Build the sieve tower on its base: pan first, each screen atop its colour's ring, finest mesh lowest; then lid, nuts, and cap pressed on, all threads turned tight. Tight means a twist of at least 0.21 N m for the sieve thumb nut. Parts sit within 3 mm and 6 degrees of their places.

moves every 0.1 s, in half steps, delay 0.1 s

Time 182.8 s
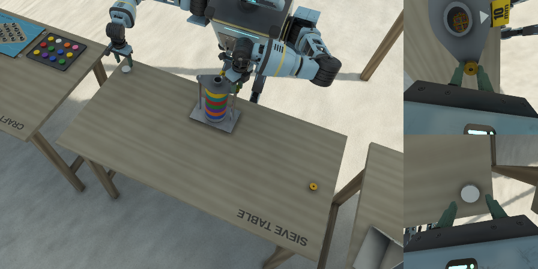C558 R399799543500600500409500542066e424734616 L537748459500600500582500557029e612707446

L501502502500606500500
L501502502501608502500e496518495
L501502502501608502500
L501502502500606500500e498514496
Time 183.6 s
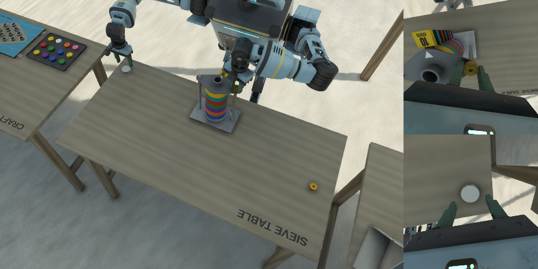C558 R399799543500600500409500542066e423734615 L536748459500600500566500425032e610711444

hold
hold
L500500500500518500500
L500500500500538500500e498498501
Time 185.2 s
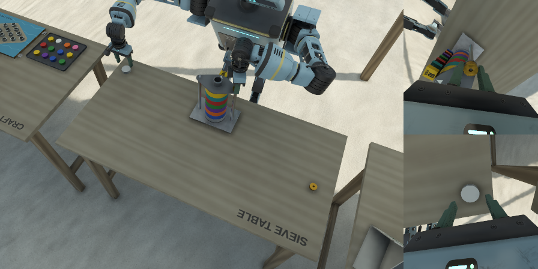C558 R399799543500600500409500542066e424734616 L536748459500600500494500400032e609715444

hold
hold
L500500500500500500518
hold
hold
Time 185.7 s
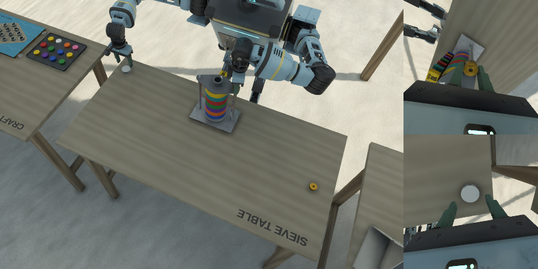C558 R399799543500600500409500542066e424734615 L536748459500600500488500401031e609715444

hold
hold
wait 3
L500498500
L500484500
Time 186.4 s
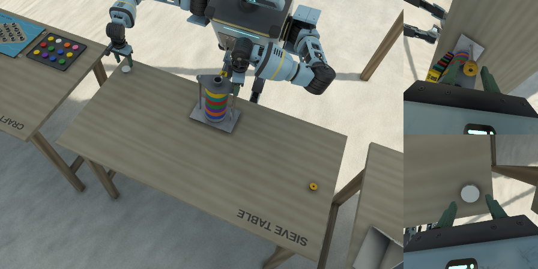C558 R399799543500600500409500542066e424734615 L536748459500600500488500401049e609715444

L501466497500498500500
L507452490500488500500
L516444482500476500500
L532450465500464500500e538456511
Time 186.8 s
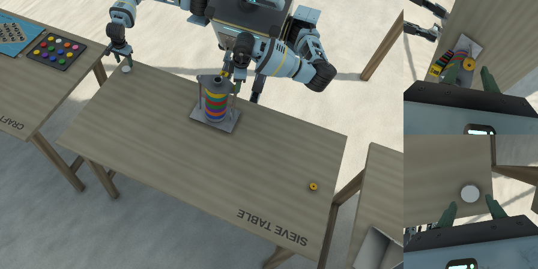C558 R399799543500600500409500542066e424734615 L537740458500600500494500400049e609712444

L550460451500454500500e557456513
L557478443500448500500e558474511
L556494441499446498500
L554506444499444498500
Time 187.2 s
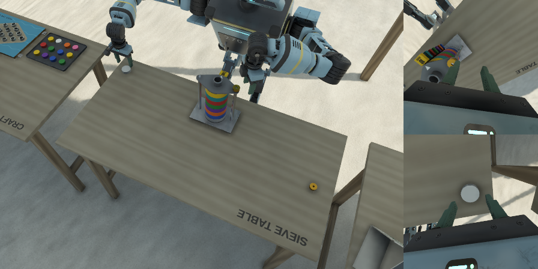C558 R399799543500600500409500542066e424734616 L548733447500600500529500404049e619704447

L551514448500444500500
L546522452500444500500e546498510
L544526453499444498500e543490513
L542528457499444498500e537500509
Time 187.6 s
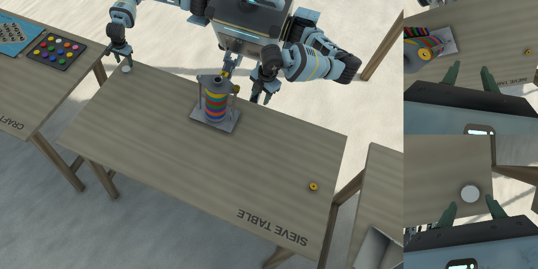C558 R399799543500600500409500542066e424734616 L559737436500600500567500425049e630705448

L539532460500444500500e536514506
L538532463500444500500e530518504
L538534463499442498500e528516504
L534534464499444498500e524514504
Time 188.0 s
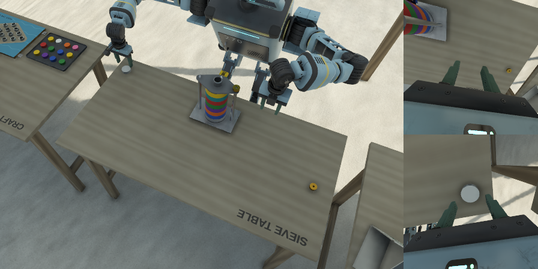C558 R399799543500600500409500542066e424734615 L567743427500600500592500461049e638707450

L534536464500444500500e524516504
L534536464500442500500e522512505
L532534465499442498500
L533534467499444498500
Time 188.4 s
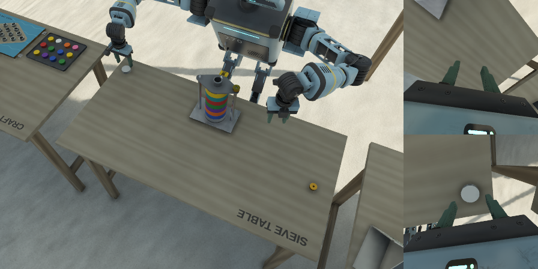C558 R399799543500600500409500542066e424734616 L575751419500600501600500504049e643710451

L533536467498444501500
L533536467498444501500
L533536467500442500500
L533536467500442500500e512512503
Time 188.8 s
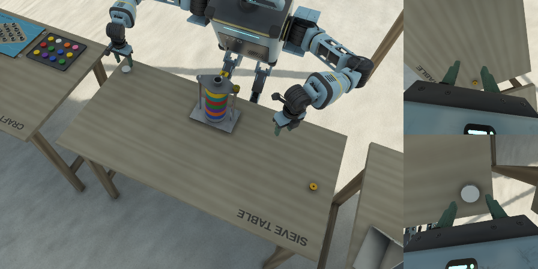C558 R399799543500600500409500542066e424734615 L582759412500600500589500546049e647714451

L533536467500444500500e510510502
L532536465499444498500
L534536464499442498500
L534536464500444500500
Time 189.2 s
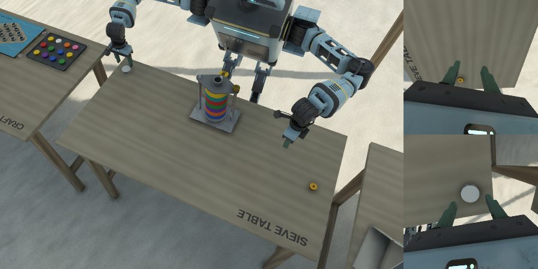C558 R399799543500600500409500542066e424734615 L589767404500600500561500579049e649717452

L536538464500444500500
L536536464499444498500
L538538463499442498500
L539540460498444501500
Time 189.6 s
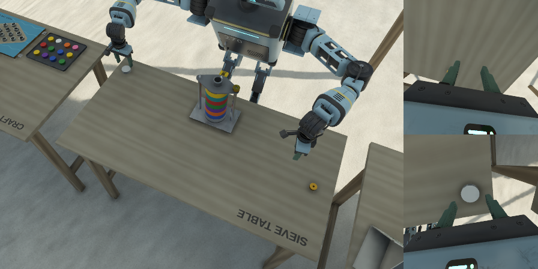C558 R399799543500600500409500542066e424734615 L597775396500600501521499598049e650721452

L541540459498444501500
L543542458499444498500
L542544457499446498500e485512491
L544546453500446500500
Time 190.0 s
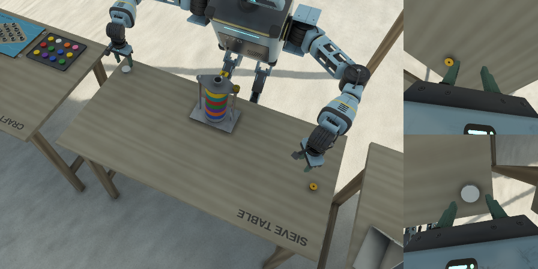C558 R399799543500600500409500542066e423734615 L606784387500600500479500598049e649725451

L548548451498448501500
L545548455497454499500
L541542459499462498500
L531532468500472500500
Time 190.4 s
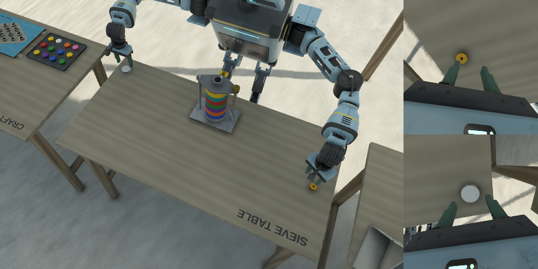C558 R399799543500600500409500542066e424734616 L616795376500600500444500583049e644730448

L523524478498482501500
L513512490497492499500
hold
hold
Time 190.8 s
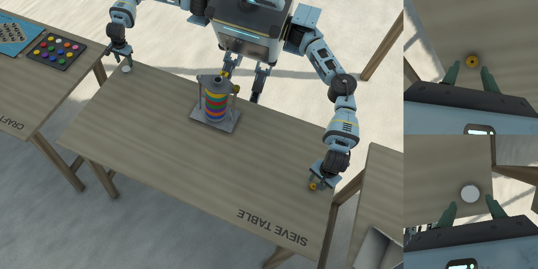C558 R399799543500600500409500542066e424734616 L620799372500600500435500576049e639734447

hold
L497506497500492500500
L492512497500486500500
L493524499
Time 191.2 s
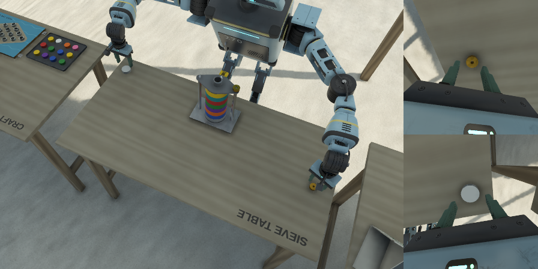C558 R399799543500600500409500542066e424734615 L619800372500600500432500573049e639734446

L498532501
L501532502
L500522500
L500516500
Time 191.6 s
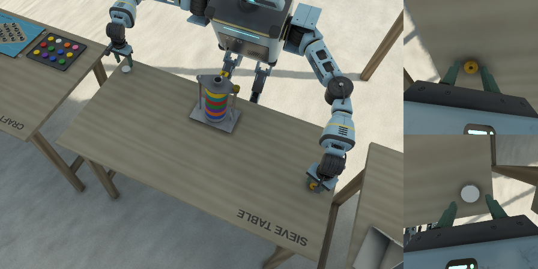C558 R399799543500600500409500542066e424734615 L619806372500600500430500572049e637737446

L500510500
L500504500500498500500
L500500500
hold
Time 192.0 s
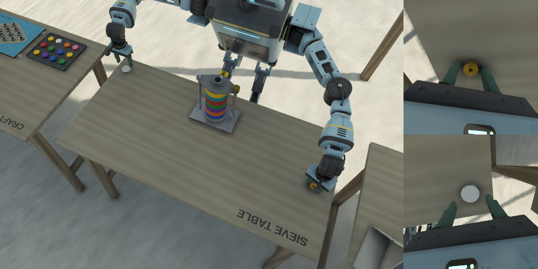C558 R399799543500600500409500542066e424734615 L619808372500600500430500571049e637738446

hold
L500500500500500500460
L500500500500500500460
L500500500500500500460
L500500500500500500468
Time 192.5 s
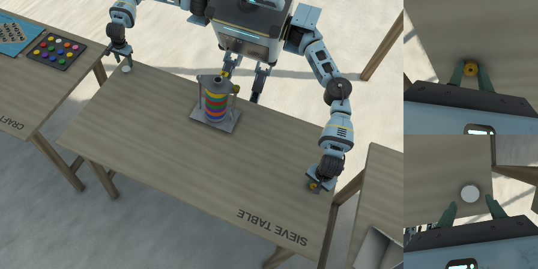C558 R399799543500600500409500542066e424734615 L619808372500600500430500571032e637738446

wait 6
L500490500
L500474500
L489456509500496500500e516466501
L469440523501490502500e527456505
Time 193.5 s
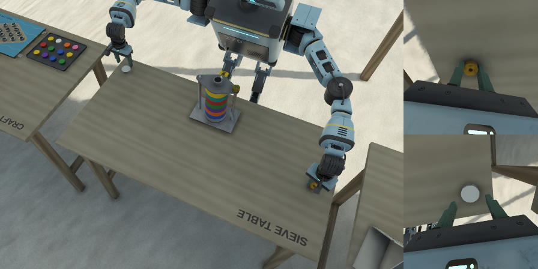C558 R399799543500600500409500542066e424734616 L619805372500600500430500571031e637737446

L451434538501486502500
L439438550500484500500
L431444556500480500500
L426446558503478501500
